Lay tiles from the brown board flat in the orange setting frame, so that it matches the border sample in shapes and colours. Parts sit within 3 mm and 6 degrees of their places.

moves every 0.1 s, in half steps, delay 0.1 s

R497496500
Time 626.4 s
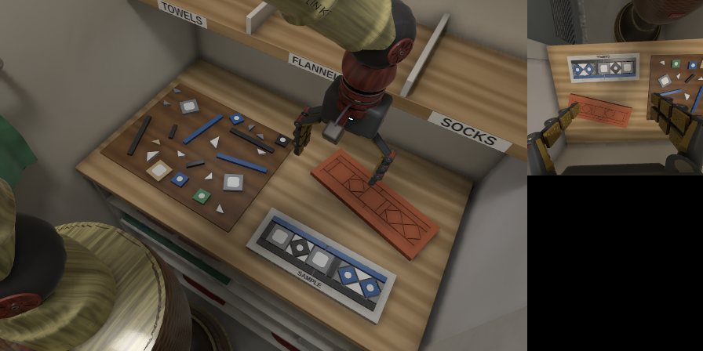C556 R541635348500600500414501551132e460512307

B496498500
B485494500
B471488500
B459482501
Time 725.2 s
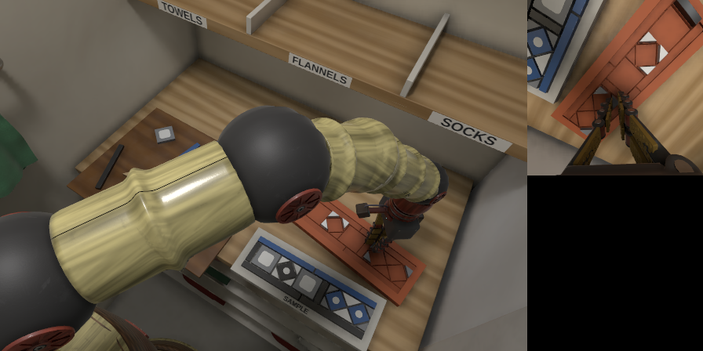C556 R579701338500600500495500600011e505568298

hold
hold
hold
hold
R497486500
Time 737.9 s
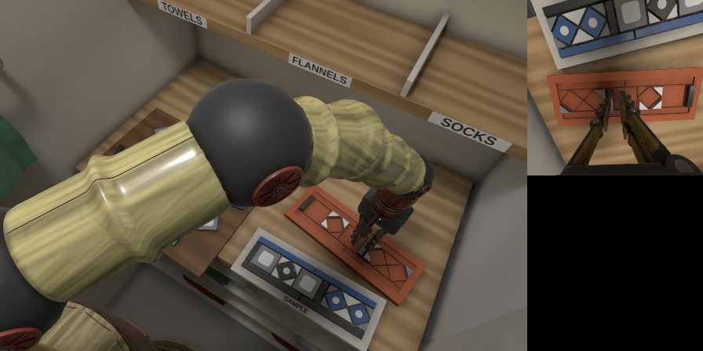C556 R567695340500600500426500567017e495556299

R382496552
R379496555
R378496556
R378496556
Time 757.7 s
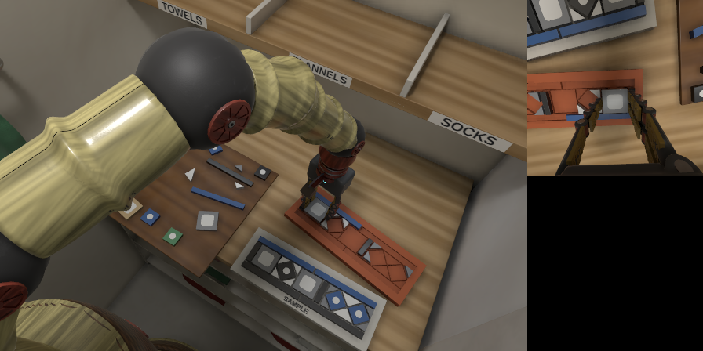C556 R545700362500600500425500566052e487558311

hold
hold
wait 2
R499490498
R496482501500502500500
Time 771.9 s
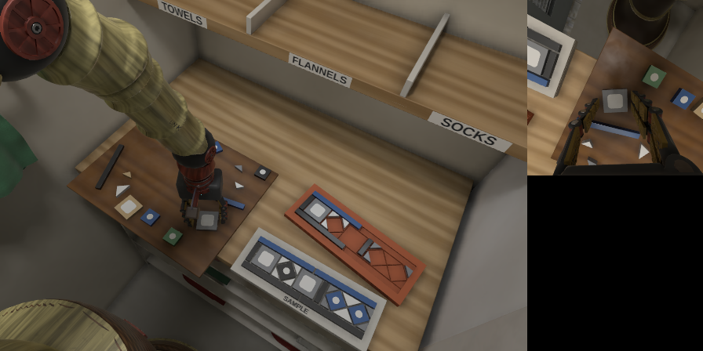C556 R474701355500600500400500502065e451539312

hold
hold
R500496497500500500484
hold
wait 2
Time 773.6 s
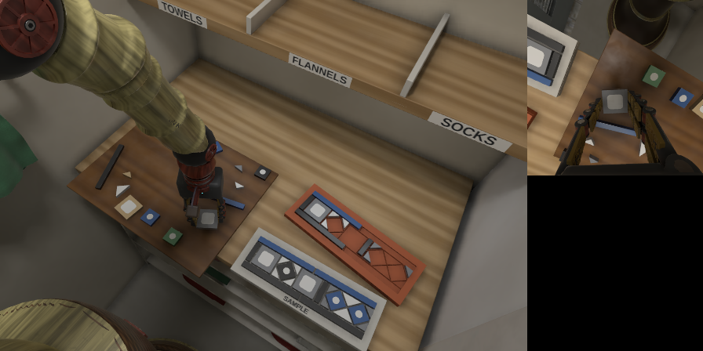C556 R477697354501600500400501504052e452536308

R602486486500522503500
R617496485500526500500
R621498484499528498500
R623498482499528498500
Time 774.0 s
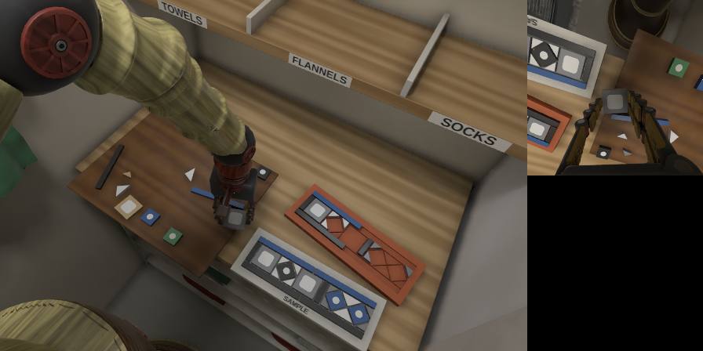C556 R499695351499600500402499520052e464538305

R624496484500528497500
R621496484500526497500
R622496485500526497500
R624498484499528498500
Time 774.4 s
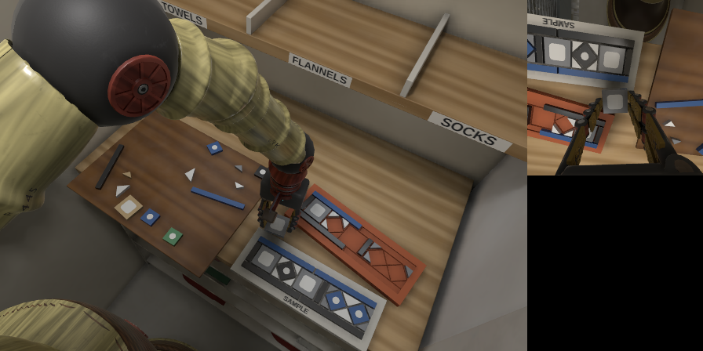C556 R525695348499600500408499539052e478544303

R624498484499528498500
R619498485500526497500
R612500486500526497500
R596500488500522497500
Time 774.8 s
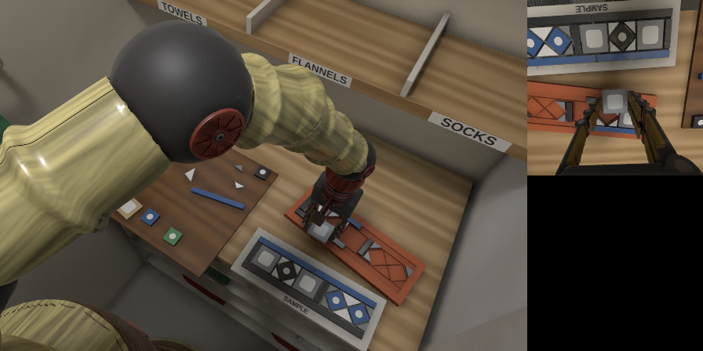C556 R551695345499600500418499557052e491553301

R575502490500518497500
R547502495500512497500
R523502497
R507502499
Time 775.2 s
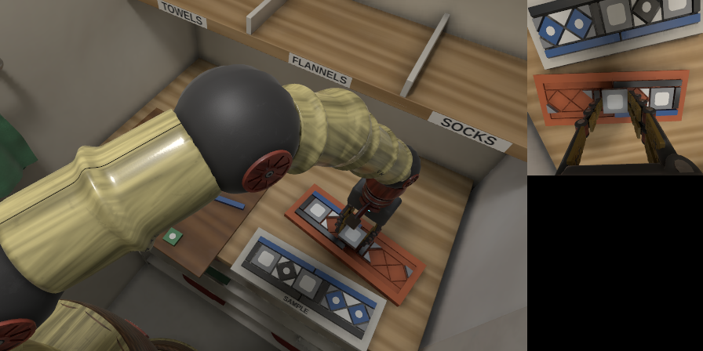C556 R566696343499600500425499566052e497559300

hold
hold
R497496500499500498500
hold
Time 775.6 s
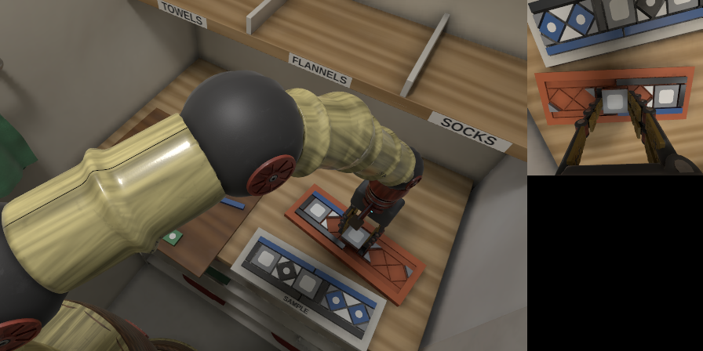C556 R567697343500600500425499566052e497560300

hold
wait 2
R494496499
R493496501
hold
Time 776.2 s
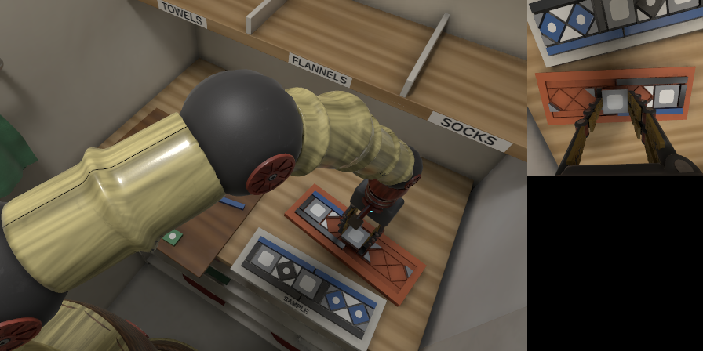C556 R566697343500600500425500566052e497559300

hold
hold
R496500498
R496506498500502500500
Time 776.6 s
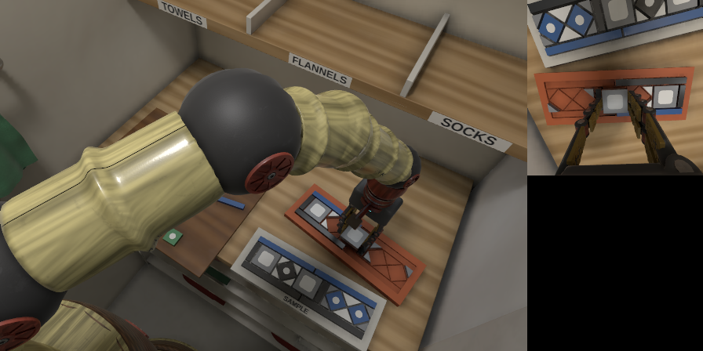C556 R566697343500600500425500566052e497559300

R496510498
R497506500
R497500500
R497496500
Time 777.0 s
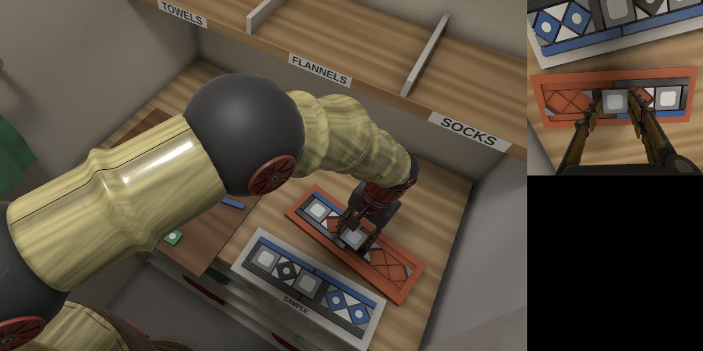C556 R566699343500600500426500567052e498561301

hold
hold
R497496500500500500506
hold
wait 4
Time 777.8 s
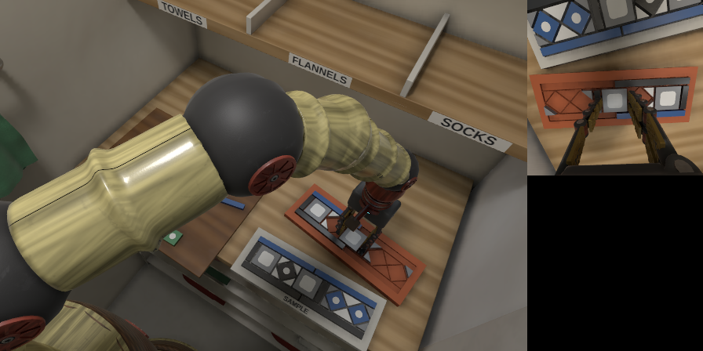C556 R566699343500600500426500567058e498561301

hold
hold
R497490500
R496482501
R483474511502498499500
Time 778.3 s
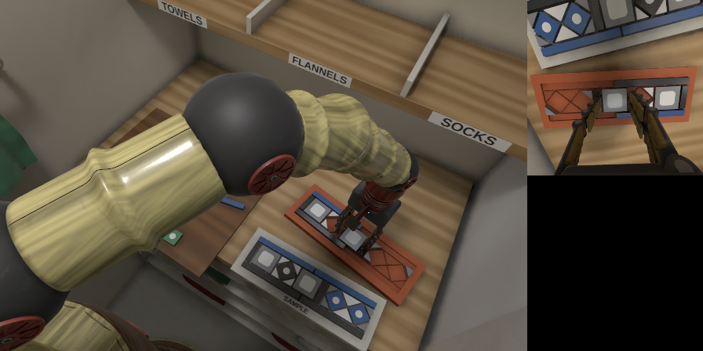C556 R566698343500600500426500567058e497560301

R466474525500496500491
R444480546500494500500
R427488562500492500500
R412496572500492500500
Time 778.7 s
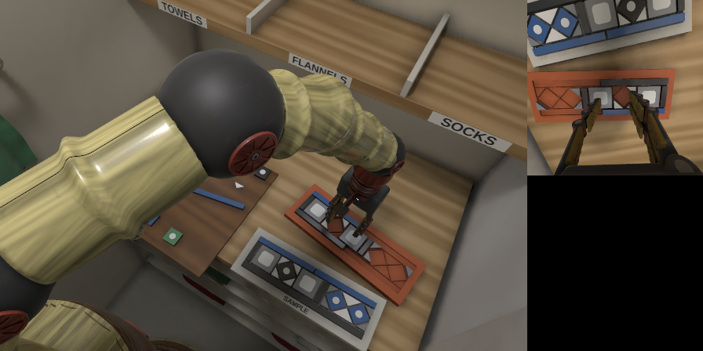C556 R555695352500600500423500564058e491556305

R410494576500492500500
R409496575501490502500
R410496573501490502500
R410496573501492502500
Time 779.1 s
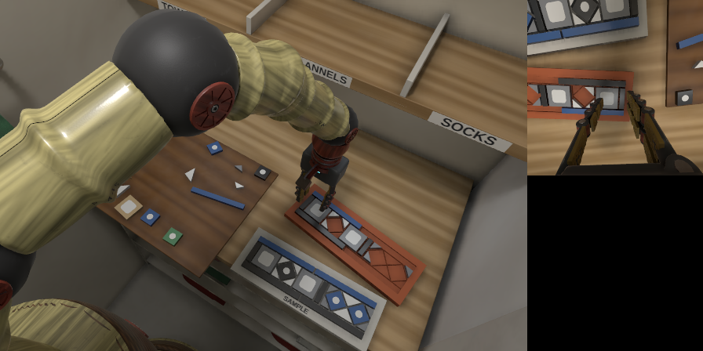C556 R536694369500600500419500558049e481554314

R409498575501492502500
R410500573501490502500
R415502570500490500500
R430504560501492502500
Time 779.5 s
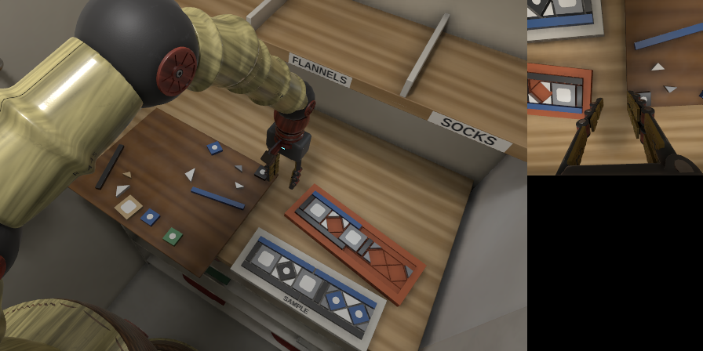C556 R518695385501600499415501553049e471554323

R444506546501494502500
R466508528
R481506515
R493504504
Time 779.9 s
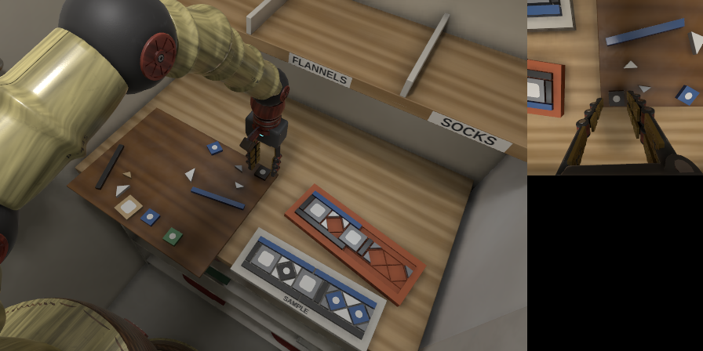C556 R509697393500600500414501550049e467556327

R499502498
R502500496
hold
hold
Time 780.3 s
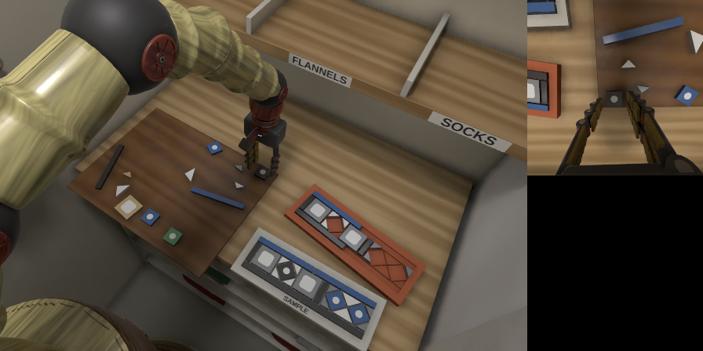C556 R509698393500600500414500550049e467556327

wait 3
R502498496
hold
R502496496
hold
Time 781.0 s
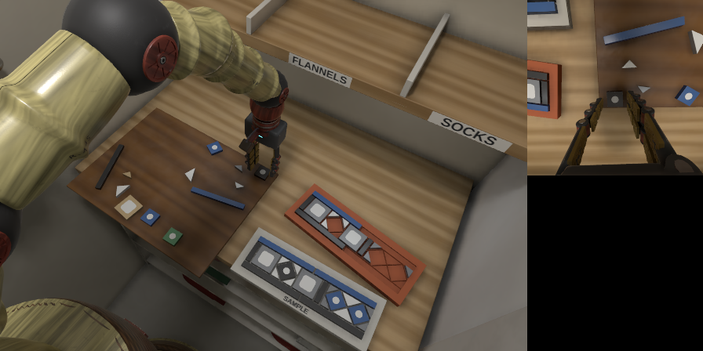C556 R509698392500600500414500550049e467556327

hold
R500506497
R500514497
R500516497
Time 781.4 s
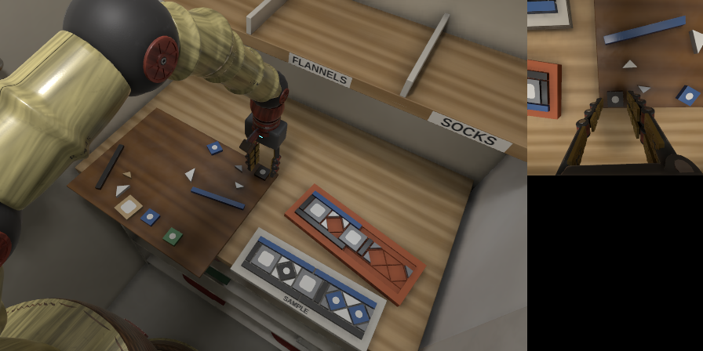C556 R509700392500600500414500550049e468558328

R502508499
R500502497
hold
hold
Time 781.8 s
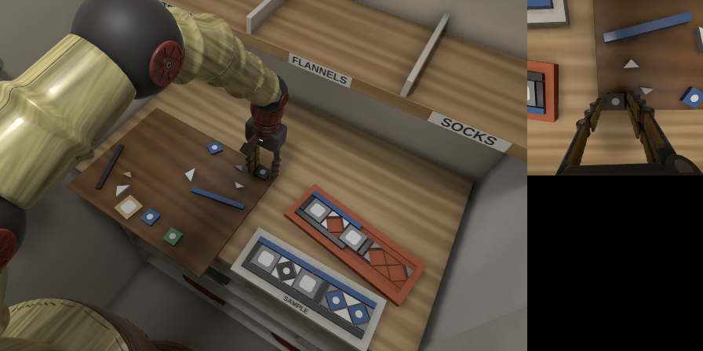C556 R509702392500600500414500550049e468559328

R499496498500500500484
hold
hold
hold
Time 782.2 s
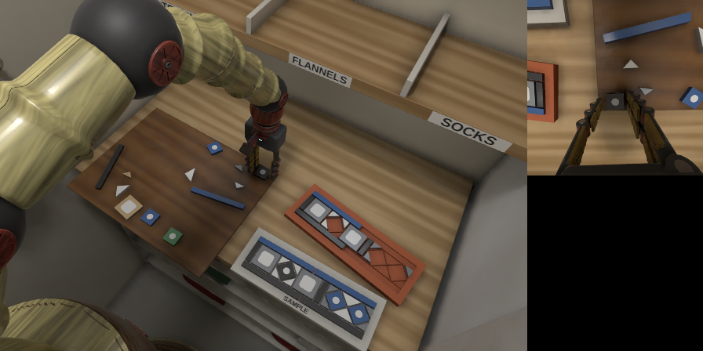C556 R509702392500600500414500550049e468559328

hold
hold
hold
hold
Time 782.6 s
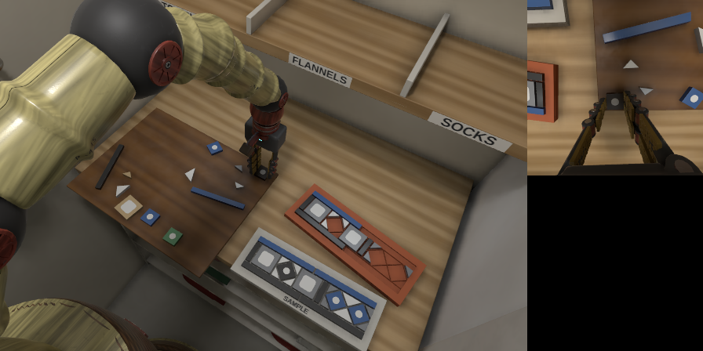C556 R509702392500600500414500550035e468559328

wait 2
R500486497
R503476495
R515466487500494500500
R530464473500488500500
R552472453501480502500
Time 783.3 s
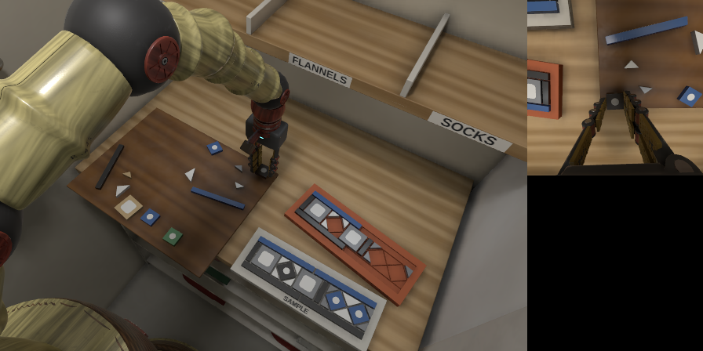C556 R511697391500600500412500548035e468555325

R572486436501474502500
R584496426500472500500
R587498423500470500500
R587496423500468500500
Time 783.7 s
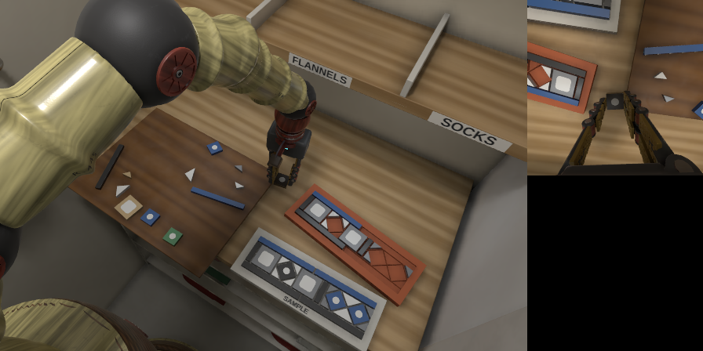C556 R527695378499600500405499531035e477554317

R586496425499468498500
R583498424500470497500
R580500430500470497500
R570502440499474498500
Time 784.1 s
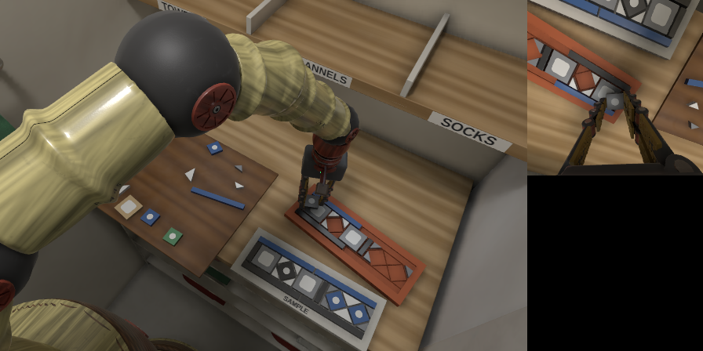C556 R545695361499600501400499508035e487555309

R554502453499480498500
R532504469499488498500
R516500485500494497500
R503500495
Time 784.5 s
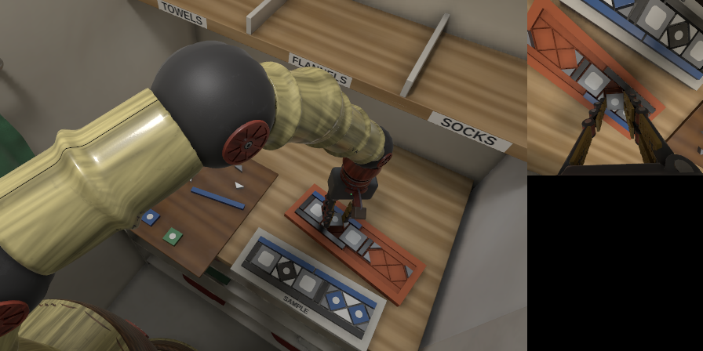C556 R556696353499600500400499495035e492557305

hold
hold
hold
hold
hold
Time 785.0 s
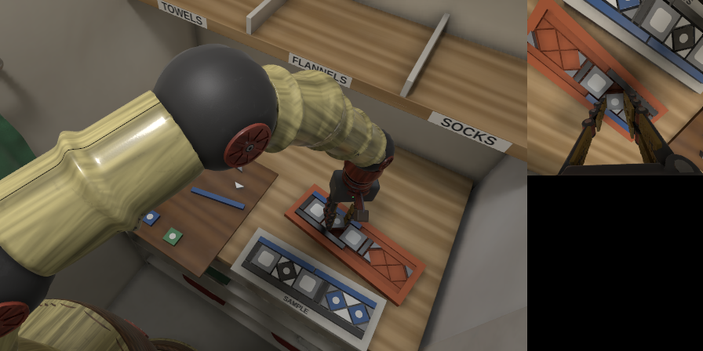C556 R556697352500600500400500494035e492557305

R496496501
R494496502
hold
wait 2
R499502498
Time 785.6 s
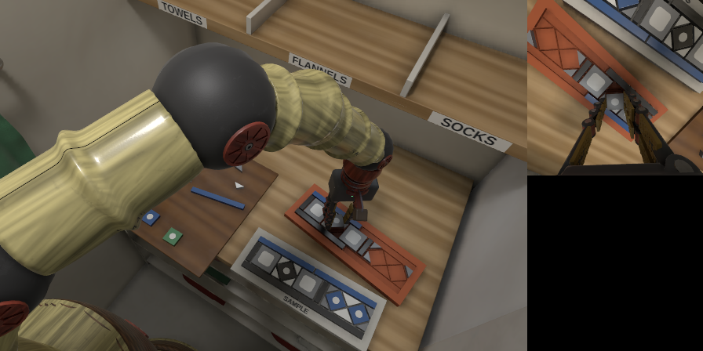C556 R556697353500600500400500494035e492557305

R499508498
R496510498
R496508498
hold
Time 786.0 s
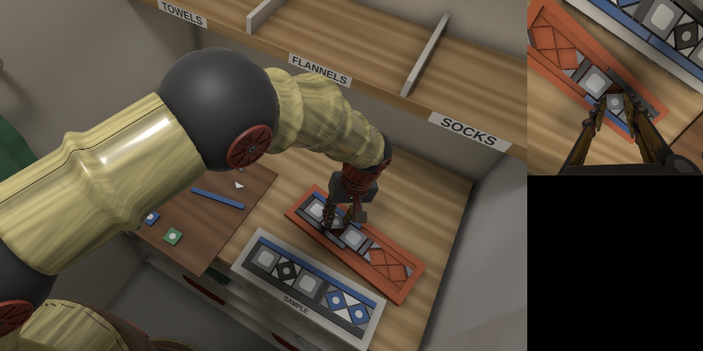C556 R556699353500600500400500494035e492559306

hold
hold
R497496500500500500506
hold
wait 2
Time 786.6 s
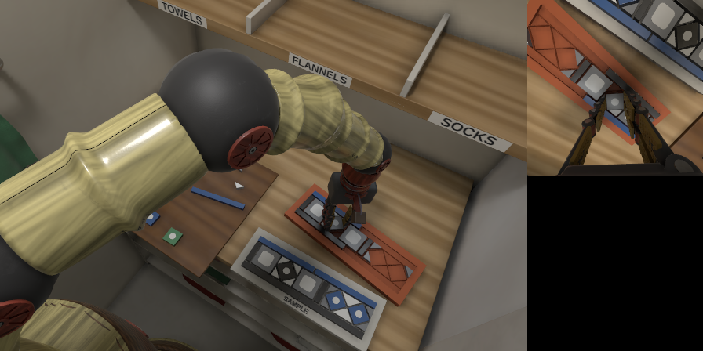C556 R556699353500600500400500494035e492559306

hold
hold
hold
hold
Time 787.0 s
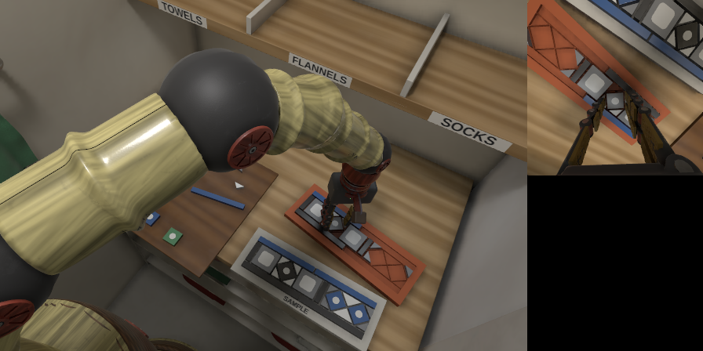C556 R556699353500600500400500494041e492559306

R497490500
R494482499500498500500
R479474506500490500500
R457474517500482500479
R426478532500468500500
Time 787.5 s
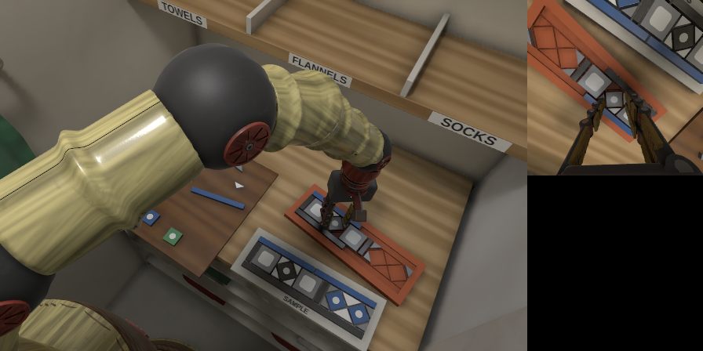C556 R553696354500600500401500490041e489555306

R399488544500456500500
R386494550500450500500
R382496552500448500500
R381498551501448502500
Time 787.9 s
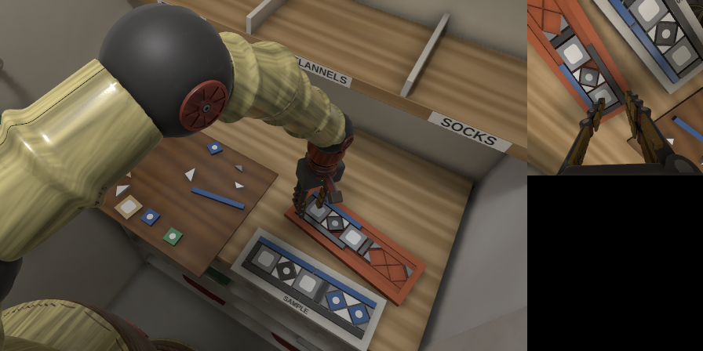C556 R532694363501600500409500459037e477549312

R381498551501446502500
R383498549501448502500
R387502548500450503500
R405506542500458503500
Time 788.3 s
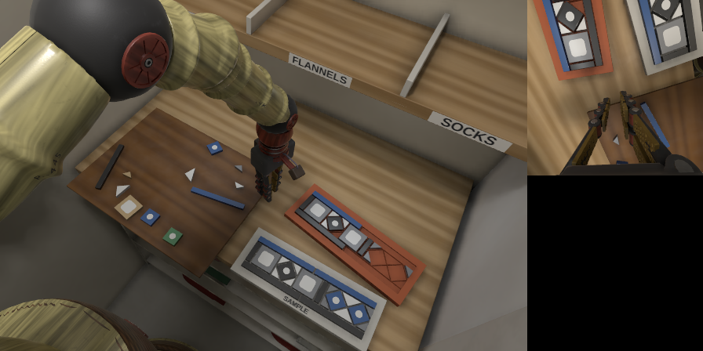C556 R507695374501600500432501427020e464546318

R424508531501466502500
R453508518501478502500
R476506509501488502500
R494506502
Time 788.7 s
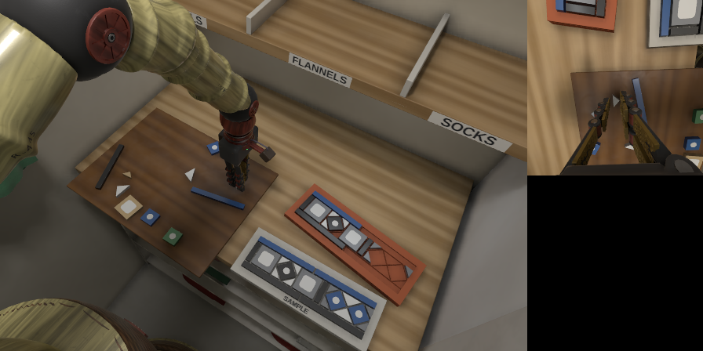C556 R493697381501600499449500414020e459547322

R499502498
R500500497
hold
hold
hold
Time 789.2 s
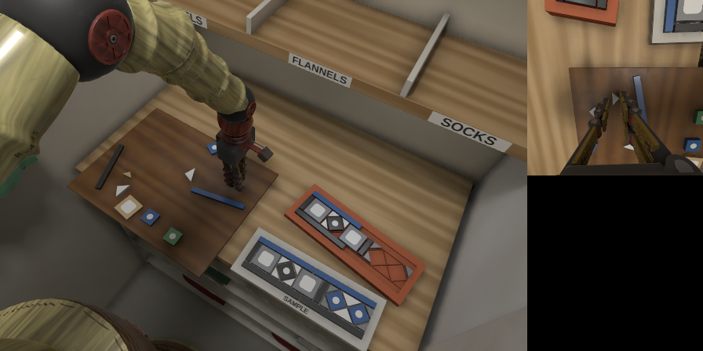C556 R492698381500600500450500413020e459548322

hold
hold
R503498495
hold
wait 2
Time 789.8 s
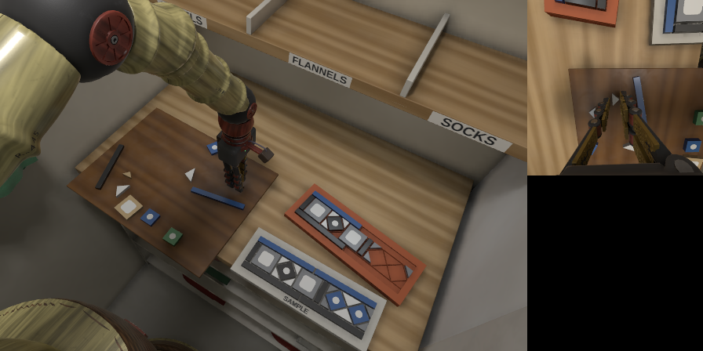C556 R493698381500600500450500413020e459548322

R502504499
R502514499
R502516496
R500512497
R500504497
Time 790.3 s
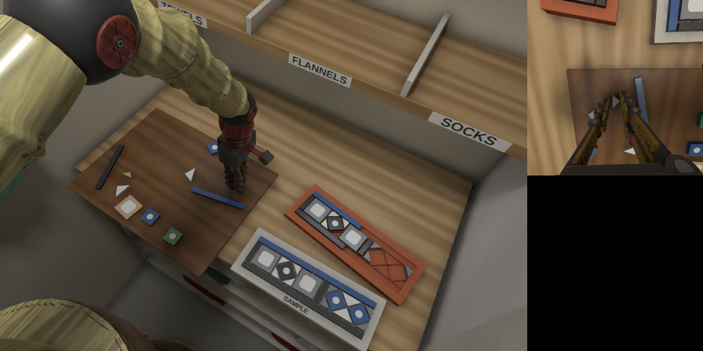C556 R493702381500600500450500413020e460550323

hold
hold
R500496497500502500489
hold
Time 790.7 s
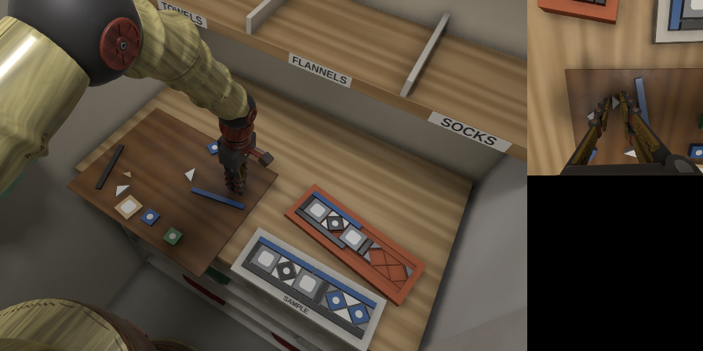C556 R493702381500600500450500413020e460550324

hold
hold
hold
hold
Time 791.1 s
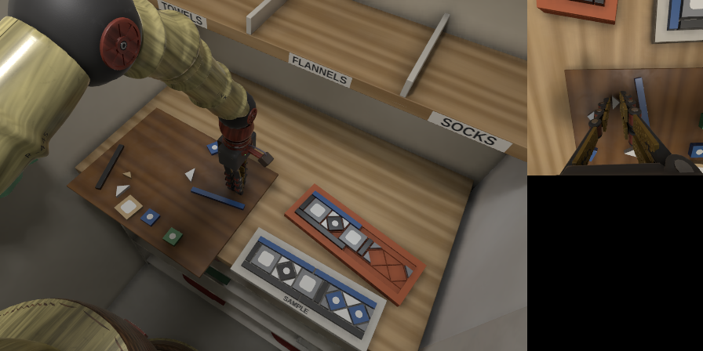C556 R493702381500600500449500414013e460550324

hold
hold
R500496497500500500497
hold
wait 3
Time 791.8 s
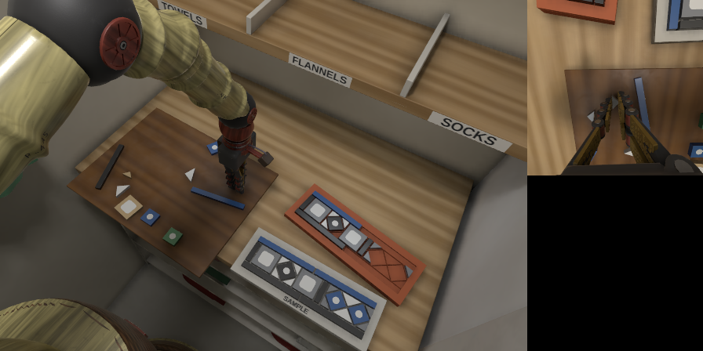C556 R493702381500600500449500414012e460550324

hold
hold
R500486497
R503474497501498502500
R517464489501496502500
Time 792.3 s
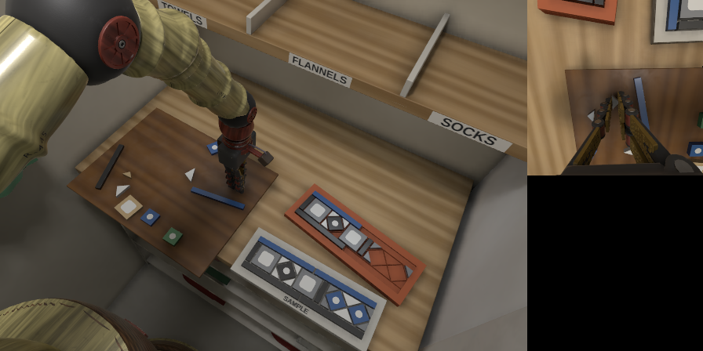C556 R493700381500600500450500414011e460549323

R535462479500492500500
R562472465500484500500
R581486454500478500500
R595496446500474500500
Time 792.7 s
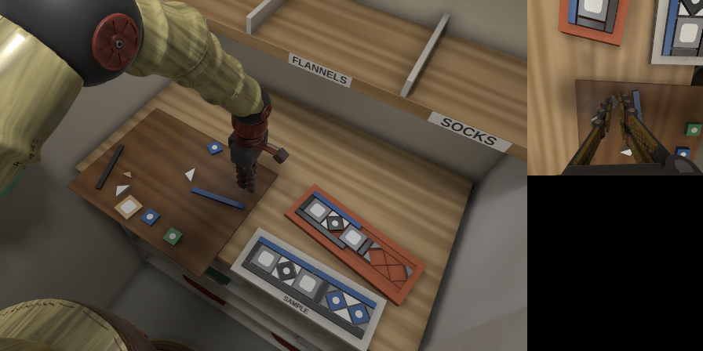C556 R505695374500600500459500409011e465546317

R599496445500474500500
R598496443500474500500
R598498443500474497500
R598498443500474497500
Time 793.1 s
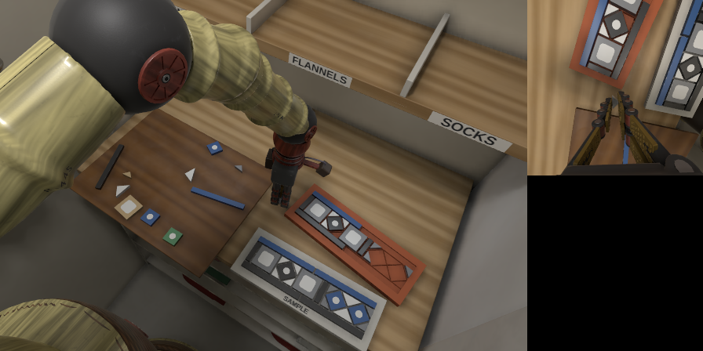C556 R526695363499600500478500403011e476548311

R597496444499474498500
R595498446499474498500
R592502448500474497500
R577504455502478499500
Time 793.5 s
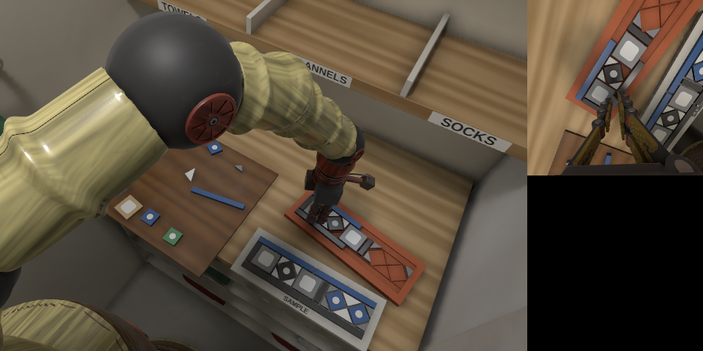C556 R547695351499600500497500400011e487552304

R560504466502484499500
R538504480499490498500
R517504489499494498500
R503502495
